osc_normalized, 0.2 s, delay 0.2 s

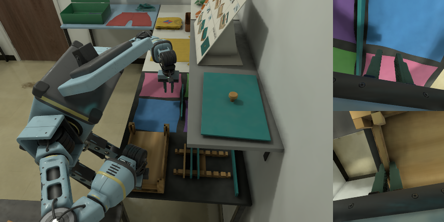R 365 -261 35, -3 -1 -100, -6 100 -1, 7. L 416 293 99, 0 1 -100, -100 -5 0, 26. Base. Camera 563 -700 910, -12 71 -70, 99 14 -3

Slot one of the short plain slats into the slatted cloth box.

[0.004, -0.004, -0.017, 0.000, 0.000, 0.000, 1.00, 0.000, 0.000, 0.000, 0.000, 0.000, 0.000, 0.53, 0.000, 0.000, 0.000]
